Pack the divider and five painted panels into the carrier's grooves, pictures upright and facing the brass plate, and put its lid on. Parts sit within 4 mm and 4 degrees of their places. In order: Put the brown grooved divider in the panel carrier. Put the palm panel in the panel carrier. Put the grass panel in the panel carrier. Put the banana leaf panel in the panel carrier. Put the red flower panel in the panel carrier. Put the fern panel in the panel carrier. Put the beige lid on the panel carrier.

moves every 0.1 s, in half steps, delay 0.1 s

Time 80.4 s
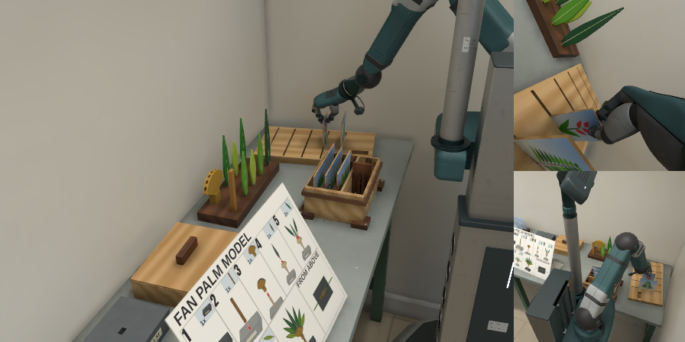C530 R547676639501590544403489523002t515536625i521553626m504553626e613557581

Rt500504498i499496498m500499499
hold
Rt501507498i500496499m500498499
Ri500496499
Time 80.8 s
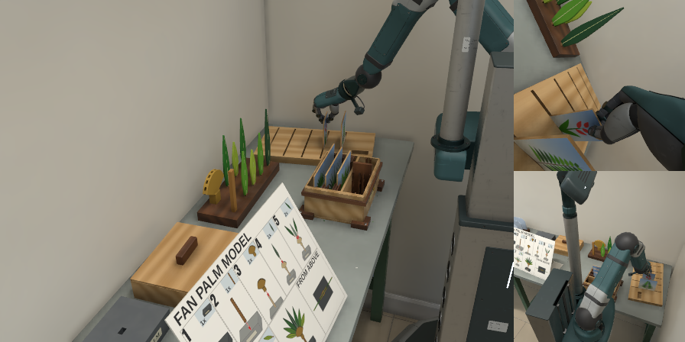C530 R547677639501590544403489524001t515536624i521552626m504553625e613557581

R500496498
R502482500
R502464500
R500446500
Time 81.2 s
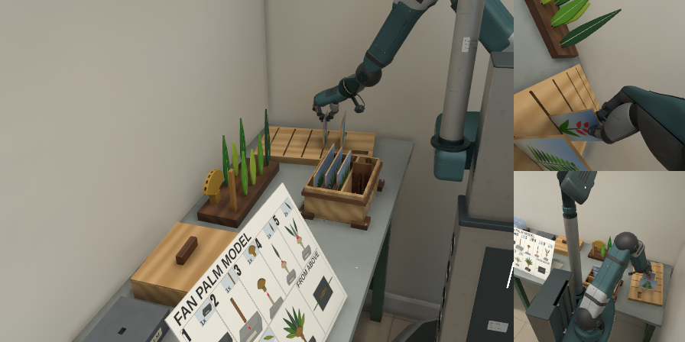C530 R547673639501590544403489524000t515536624i521551626m504553625e614555579

R500434498
R500416498
R502400500
R512394498
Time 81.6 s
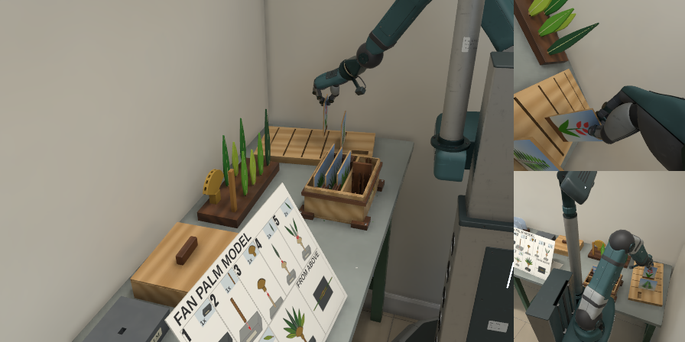C530 R547655638500590544403489523000t515537624i521551626m504553626e623546572

R526402494500502500500
R558440487500506500500
R590478481500510500500
R604500478500512500500
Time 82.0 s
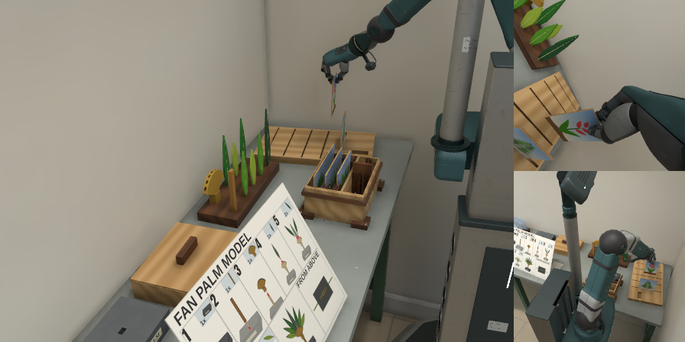C530 R559641635502590544404489527000t515537624i521551626m504553626e636538562

R606506478500512500500
R604506480500512498500
R598504482500512498500
R578502487500512500500
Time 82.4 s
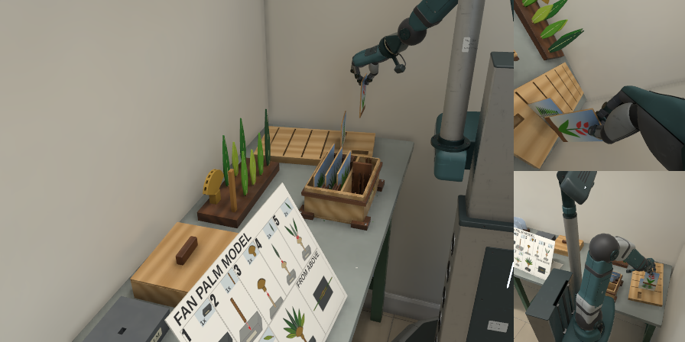C530 R578642631505590544407488534000t515537624i521551626m504553626e645535556

R554500491500508500500
R530500498500504498500
hold
hold
